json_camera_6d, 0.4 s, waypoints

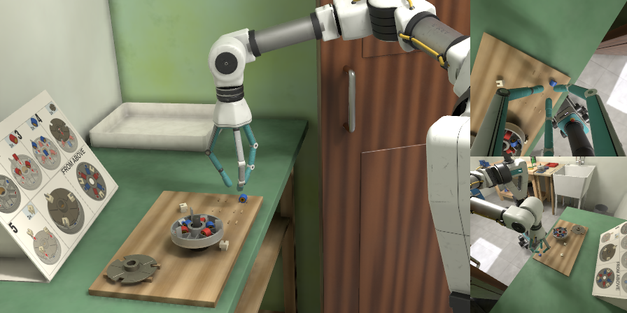R 5 60 1503, 7 91 40, 96 5 -29, 25, tips 0 -19 200, 16 9 200, -16 10 200. Base. Camera 722, -6 -92 -40
{"arm": {"position": [0.005, 0.060, 1.503], "rotation": [0.283, -0.403, 0.871, 0.956, 0.048, -0.288], "gripper": 0.025, "thumb": [0.000, -0.019, 0.200], "index": [0.016, 0.009, 0.200], "middle": [-0.016, 0.010, 0.200]}, "base": [0.000, 0.000, 0.000]}

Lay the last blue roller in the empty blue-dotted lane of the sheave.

{"arm": {"position": [0.009, 0.067, 1.521], "rotation": [0.245, -0.402, 0.882, 0.967, 0.043, -0.250], "gripper": 0.025, "thumb": [0.000, -0.019, 0.200], "index": [0.017, 0.010, 0.199], "middle": [-0.016, 0.010, 0.200]}, "base": [0.000, 0.000, 0.000]}
